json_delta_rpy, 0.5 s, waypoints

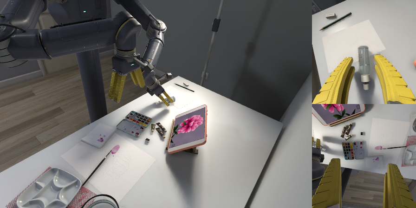R 577 -354 239, 0 0 -100, -15 -99 0, 110. L 619 -37 31, 36 50 -79, 80 -60 -1, 56. Camera 925 -829 637, -34 72 -61, 88 47 6

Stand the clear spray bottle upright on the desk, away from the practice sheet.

{"right": {"position": {"x": -0.1, "y": 0.0, "z": 0.0}}, "left": {"position": {"x": 4.1, "y": 4.9, "z": -9.2}, "rotation": {"roll": -0.2, "pitch": -0.2, "yaw": -0.6}, "grip": 0.17}}
